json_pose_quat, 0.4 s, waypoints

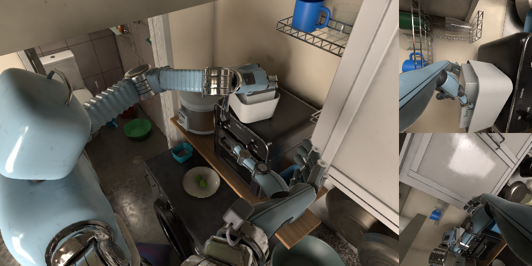R 365 -257 821, 35 93 7, 91 -33 -26, 108, tips 16 23 126, 25 155 127, 7 155 127, -11 156 122, -28 156 103. L 637 76 652, 24 67 -71, -95 30 -4, 101, tips 11 -48 130, 26 -171 121, 7 -159 134, -9 -63 73, -21 -60 64. Camera 104 -436 1145, 39 61 -69, 83 -56 -3
{"right": {"position": [0.365, -0.257, 0.821], "rotation": [0.489, -0.608, -0.313, -0.542], "gripper": 0.108, "thumb": [0.016, 0.023, 0.126], "index": [0.025, 0.155, 0.127], "middle": [0.007, 0.155, 0.127], "ring": [-0.011, 0.156, 0.122], "little": [-0.028, 0.156, 0.103]}, "left": {"position": [0.637, 0.076, 0.652], "rotation": [0.318, -0.554, 0.740, 0.212], "gripper": 0.101, "thumb": [0.011, -0.048, 0.130], "index": [0.026, -0.171, 0.121], "middle": [0.007, -0.159, 0.134], "ring": [-0.009, -0.063, 0.073], "little": [-0.021, -0.060, 0.064]}}

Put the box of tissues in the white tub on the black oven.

{"left": {"position": [0.637, 0.076, 0.651], "rotation": [0.318, -0.554, 0.740, 0.213], "gripper": 0.108, "thumb": [0.011, -0.049, 0.130], "index": [0.027, -0.182, 0.113], "middle": [0.006, -0.171, 0.130], "little": [-0.020, -0.060, 0.064]}}
